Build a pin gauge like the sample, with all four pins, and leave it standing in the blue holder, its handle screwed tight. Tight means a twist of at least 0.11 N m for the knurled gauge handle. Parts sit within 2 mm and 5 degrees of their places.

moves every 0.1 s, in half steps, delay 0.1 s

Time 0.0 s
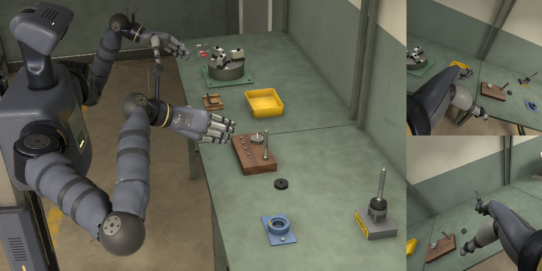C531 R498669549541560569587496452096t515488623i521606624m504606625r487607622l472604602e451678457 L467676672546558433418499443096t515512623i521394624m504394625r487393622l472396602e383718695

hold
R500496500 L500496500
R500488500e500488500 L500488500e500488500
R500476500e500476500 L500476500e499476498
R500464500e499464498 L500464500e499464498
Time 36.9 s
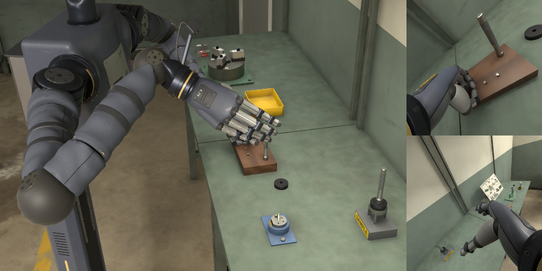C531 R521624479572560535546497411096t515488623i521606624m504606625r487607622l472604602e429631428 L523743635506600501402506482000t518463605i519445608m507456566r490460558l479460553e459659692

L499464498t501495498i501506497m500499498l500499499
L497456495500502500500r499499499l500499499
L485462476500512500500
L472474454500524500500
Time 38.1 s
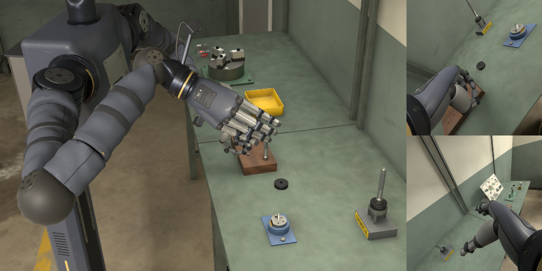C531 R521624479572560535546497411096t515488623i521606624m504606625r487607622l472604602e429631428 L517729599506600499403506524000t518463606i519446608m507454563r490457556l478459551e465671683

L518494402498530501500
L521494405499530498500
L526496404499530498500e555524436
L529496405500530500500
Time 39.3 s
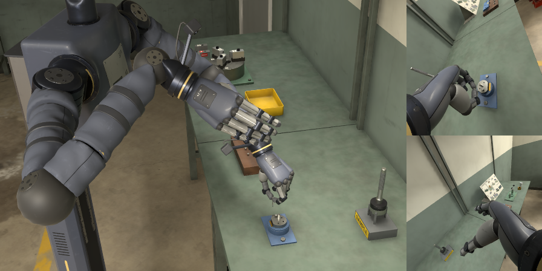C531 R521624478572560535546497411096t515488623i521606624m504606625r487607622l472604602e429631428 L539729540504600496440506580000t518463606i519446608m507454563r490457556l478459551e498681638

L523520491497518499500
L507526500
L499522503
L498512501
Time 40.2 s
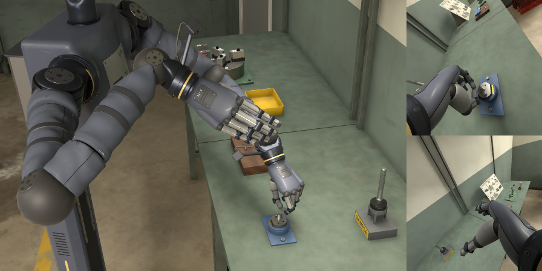C531 R521624478572560535546497411096t515488623i521606624m504606625r487607622l472604602e429631428 L545735536503600494451507587000t518463606i519446608m507454563r490457556l478459551e501679634

hold
L498502501503500493500
L498504501503500489500
L497504499502500492500
hold
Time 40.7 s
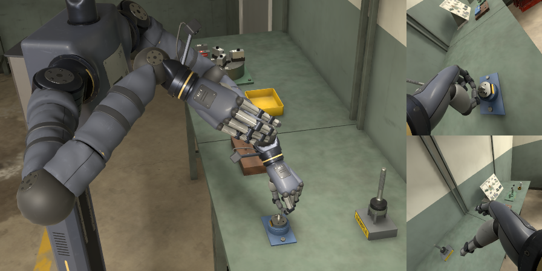C531 R521624478572560535546497411096t515488623i521606624m504606625r487607622l472604602e429631428 L545735536506600495451507587000t518463606i519446608m507454563r490457556l478459551e500680634

hold
hold
L500504500
L500510500
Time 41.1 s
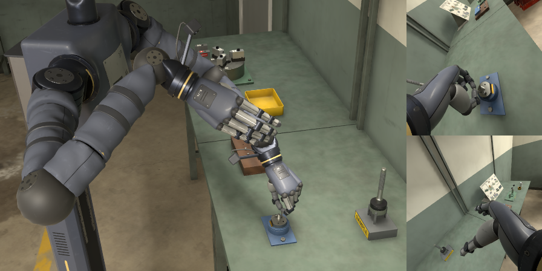C531 R521624478572560535546497411096t515488623i521606624m504606625r487607622l472604602e429631428 L545736536509600496452508587000t518463606i519446608m507454563r490457556l478459551e500680634

L500518500
L500522500e499502498
L500522500
L501518502
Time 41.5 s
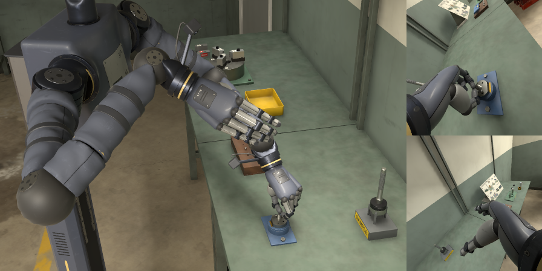C531 R521624479572560535546497411096t515488623i521606624m504606625r487607622l472604602e429631428 L545740536509600496452508587000t518463606i519446608m507454563r490457556l478459551e500681633

L498512501
hold
L500500500
Lt501495499i501506496
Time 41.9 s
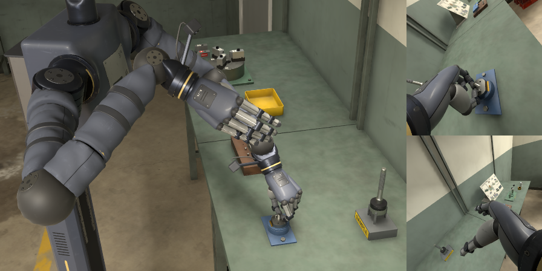C531 R521624478572560535546497411096t515488623i521606624m504606625r487607622l472604602e429631428 L545742536509600496452508587000t518463606i519446608m507454563r490457556l478459551e499681633

Lt501497499i501505497
Lt500499499i500502499
Lt500501499i500499500
Lt500502500i500498500
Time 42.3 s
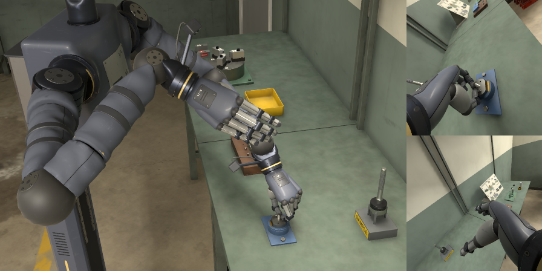C531 R521624479572560535546497411096t515488623i521606624m504606625r487607622l472604602e429631428 L545742536509600496452508587000t518464606i519446608m507454563r490457556l478459551e499681633

Lt500503500i500496500
Lt500504500i500496500
Lt500502500i499495500m500501502r500501502l500501501
Lm500501505r500502504l500501503
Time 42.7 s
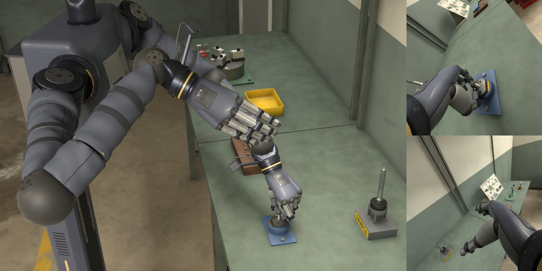C531 R521624479572560535546497411096t515488623i521606624m504606625r487607622l472604602e429631428 L545742536509600496452508587005t518468606i519441608m507454563r490457556l478459551e499681633

Lm500500506r500503505
Lm500500506r500501506l501501505
L499494503m499500505r500500504
L499474503m499501505r500499503l500500503
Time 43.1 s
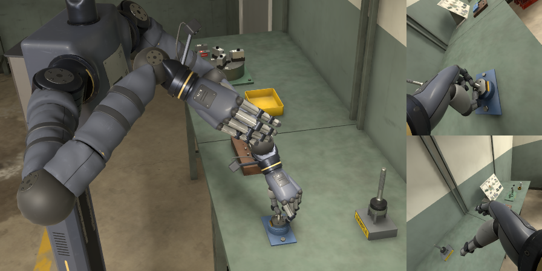C531 R521624478572560535546497411096t515488623i521606624m504606625r487607622l472604602e429631428 L545742536509600496452508587006t518468606i518439608m507455570r490459562l478460556e499681633

L495454503m500500502r500500502l500500502
L473460514500510500500m500500502
L451476530501520502500m500500501r500501501
L441488553499526503500r500501501l501500501
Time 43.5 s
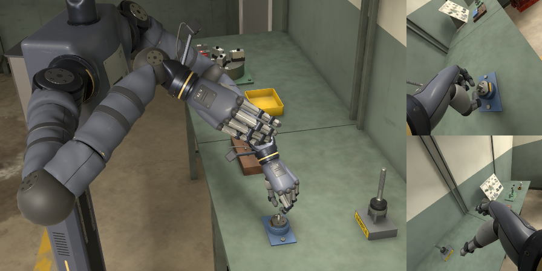C531 R521624478572560535546497411096t515488623i521606624m504606625r487607622l472604602e429631428 L541734539509600495456508589006t518468606i518438608m506456573r490459565l478460558e500679636

L438490571499526503500
L444492584499526503500
L449496590501526502500
L458498592501526502500
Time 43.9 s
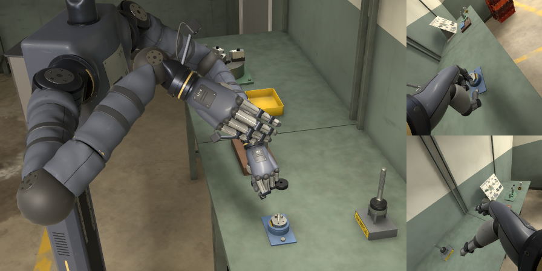C531 R521624479572560535546497411096t515488623i521606624m504606625r487607622l472604602e429631428 L529732554507600494474508596006t518468606i518438608m506456574r490460566l479460559e497674653

L463500593500526504500
L470502596500526504500
L474504598501526502500
L479506600501526502500
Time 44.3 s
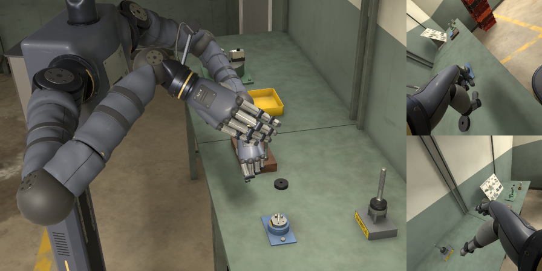C531 R521624478572560535546497411096t515488623i521606624m504606625r487607622l472604602e429631428 L521732574504600493492507599006t518468606i518438608m506456574r490460566l479460559e492664670

L485508601500526504500
L489508601500526504500
L493510600501526502500
L501512600501526502500
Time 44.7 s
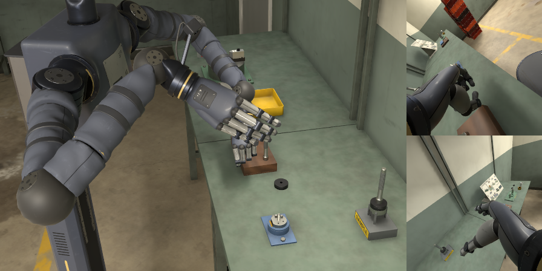C531 R521624479572560535546497411096t515488623i521606624m504606625r487607622l472604602e429631428 L518733596501600493511507599006t518468606i518438608m506456574r490460566l479460559e485655682

L508514601501526502500e482478520
L519516596501526502500e492486510
L529518590501526502500e502498499
L530516568501526502500
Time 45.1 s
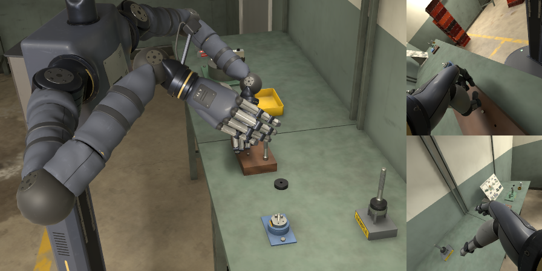C531 R521624479572560535546497411096t515488623i521606624m504606625r487607622l472604602e429631428 L520736615500600493527506596006t518468606i518438608m506456574r490460566l479460559e480651687

L529512543501524502500
L517510520501516502500
L505510504
L500506500
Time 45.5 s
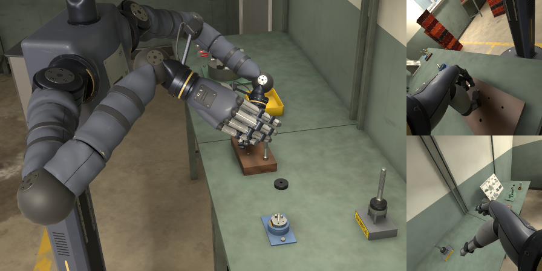C531 R522624479572560535546497411096t515488623i521606624m504606625r487607622l472604602e429631428 L525739625497600493543507590006t518468606i518438608m506456574r490460566l479460559e483653684

hold
hold
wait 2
L499508498
L497516499
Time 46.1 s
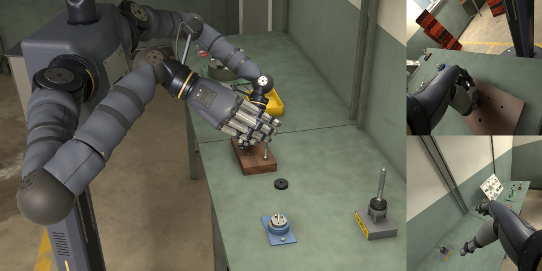C531 R521624479572560535546497411096t515488623i521606624m504606625r487607622l472604602e429631428 L525740625497600494543507590006t518468606i518438608m506456574r490460566l479460559e483653684

L498518501
L501514502
L500508500
hold
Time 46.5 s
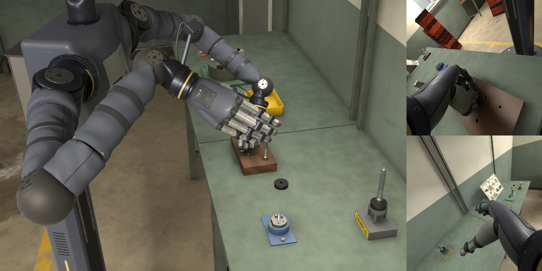C531 R521624479572560535546497411096t515488623i521606624m504606625r487607622l472604602e429631428 L525743625497600494543507590006t518468606i518438608m506456574r490460566l479460559e483655682

Lt499500501
hold
Lt499496501i500505500
Lt500495500
Li501505500
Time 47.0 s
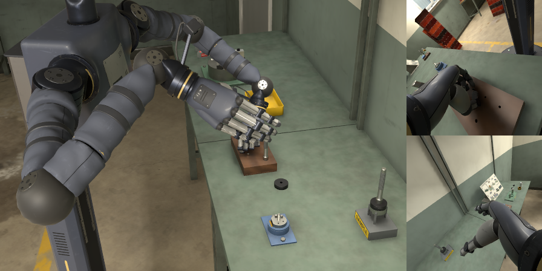C531 R521624479572560535546497411096t515488623i521606624m504606625r487607622l472604602e429631428 L525743625497600494543507590002t517466607i518441608m506456574r490460566l479460559e483655682

Li501506500
hold
Lt500502499i500502498
Lt500498498i500503497m500500498r500499498l500500499
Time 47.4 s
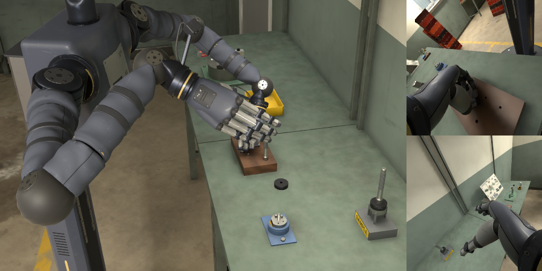C531 R521624478572560535546497411096t515488623i521606624m504606625r487607622l472604602e429631428 L525743625497600494543507590000t517464607i519445609m506456574r490460566l479460559e483655682

Lm500500497r500500497l500500497
Li500502500m500500497r500500497
Lm500500497r500500497l500500498
Lm500500497l500500498
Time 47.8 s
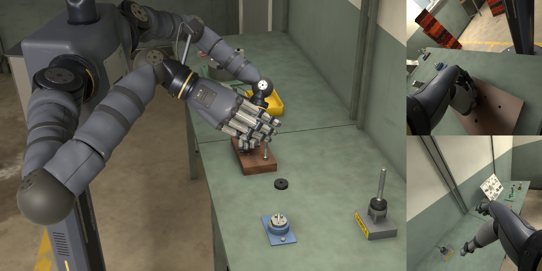C531 R521624479572560535546497411096t515488623i521606624m504606625r487607622l472604602e429631428 L525743625497600494543507590000t517464606i519446608m506456571r490460563l479460557e483655682

Lm500500497r500499498l500499498
hold
L500498500
L500490500
L500478500
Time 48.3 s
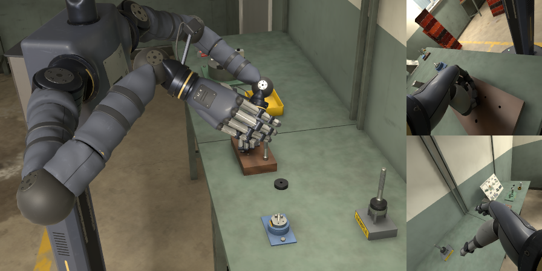C531 R521624479572560535546497411096t515488623i521606624m504606625r487607622l472604602e429631428 L525743625497600494543507590000t517464606i519446608m506456567r490459560l479459554e483655682

L500464500
L498456497
L484462474500502500500
L470474451500504500500
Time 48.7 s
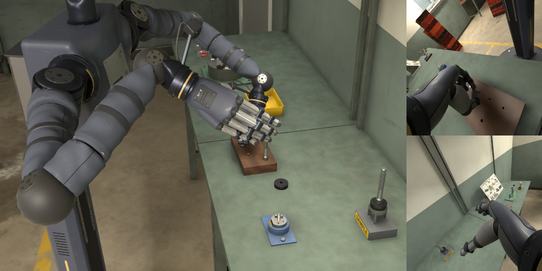C531 R521624479572560535546497411096t515488623i521606624m504606625r487607622l472604602e429631428 L525736625497600494543507590000t517464606i519446608m506456567r490459560l479459554e482652685

L466480425500506500500
L473480406500508500500t501497499i501503498e527510479
L484482397500508500500e540516466
L494484395500506500500
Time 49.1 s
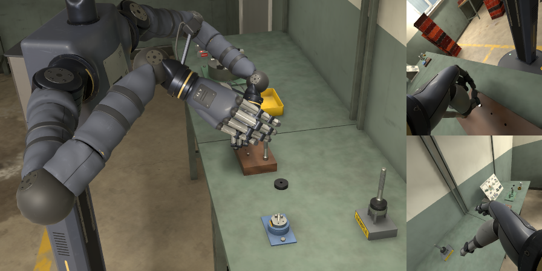C531 R521624479572560535546497411096t515488623i521606624m504606625r487607622l472604602e429631428 L518731610497600494547506588000t517464606i519446608m506456567r490459560l479459554e485652683

L502488396500506500500
L506490395498506501500
L513490396498506501500
L518492395500506500500
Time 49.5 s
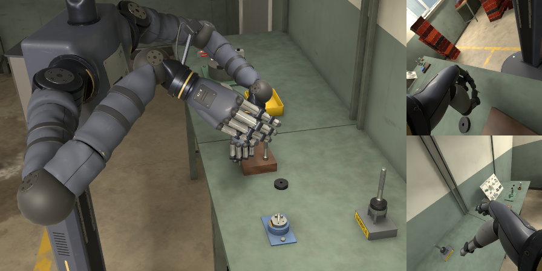C531 R521624479572560535546497411096t515488623i521606624m504606625r487607622l472604602e429631428 L518729590497600495550506586000t518464606i519446608m506456567r490459560l479459554e494658672

L522494398500508500500e552518416
L524496398500508500500e549512411
L533496400499506498500
L535500401499506498500
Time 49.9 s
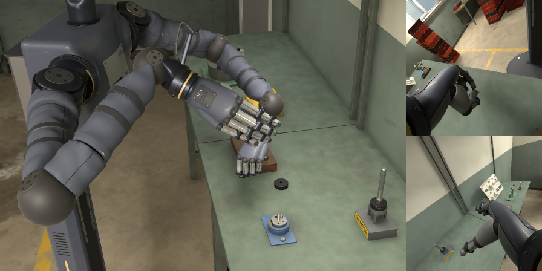C531 R521624479572560535546497411096t515488623i521606624m504606625r487607622l472604602e429631428 L522728568496600495555507583000t518464606i519446608m506456567r490459560l479459554e505663653

L542502404499506498500i500504499m500500499r500499499l500500499
L548504407499506498500t500496498i500504498m500500498r500499498
L560506414499506498500t501495498m500499497l500500498
L566510424502506499500i501505497r499499498l500499498
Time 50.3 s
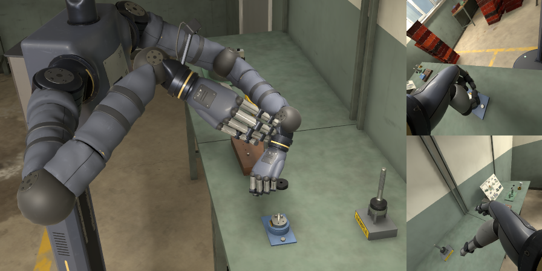C531 R521624479572560535546497411096t515488623i521606624m504606625r487607622l472604602e429631428 L532728544496600495559507580000t518464606i519446608m506456566r490458559l478459554e512665630

L559512447502506499500t501494497m500499498r499499498
L542512469499506498500r500499498l500499499
L524520490499504498500m500500499
L507526500t501495498
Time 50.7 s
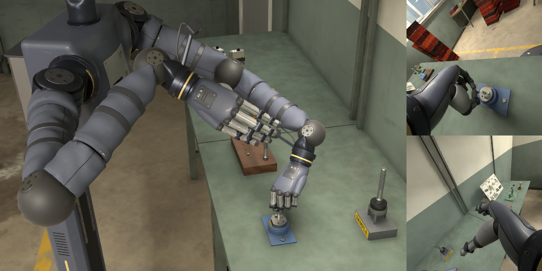C531 R522624478572560535546497411096t515488623i521606624m504606625r487607622l472604602e429631428 L543730532495600495563507577000t518464606i519446608m506455564r490457557l478458552e513663606

L501524502t501497499i501503498
L500512500t500498499i500502499m500501502r500501501l501501501
L500504500m500501503r500501502l501501502
hold
